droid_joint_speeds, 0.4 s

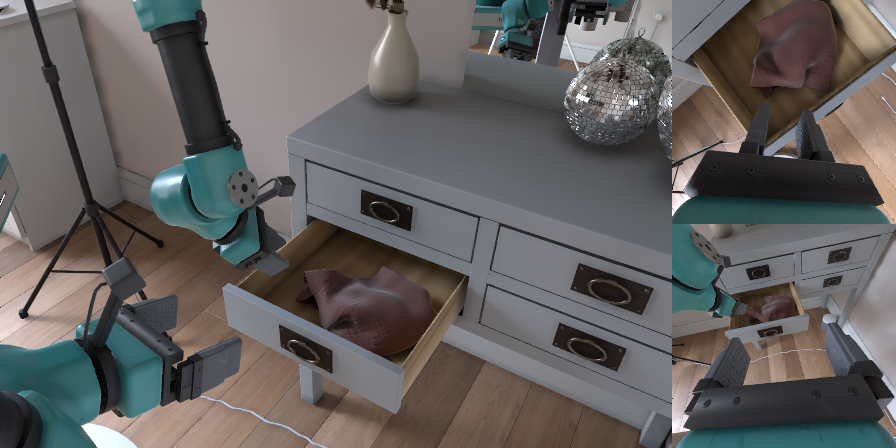R joints 39 37 130 105 57 -8, 464 -305 860, 77 55 -30, 60 -80 7, 94. L joints -26 66 104 70 -42 120, 576 -19 720, 60 15 -79, -4 -98 -21, 35. Camera 515 -730 1290, 18 79 -58, 97 -22 0

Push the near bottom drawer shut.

[0.00, 0.00, 0.00, 0.00, 0.00, 0.00, 0.00, -0.11, 0.13, 0.05, -0.12, -0.28, 0.25, 1.00]
